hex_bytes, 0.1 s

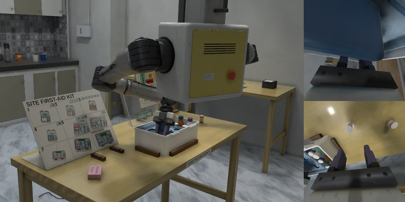R 221 410 1802, 0 100 -1, 72 0 69, 50. L 60 491 1411, -19 87 -46, 92 0 -39, 29. Base. Camera 588, 1 23 97, 100 -3 0

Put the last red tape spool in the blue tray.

8008008008008008007848008008008008008008A7800800800
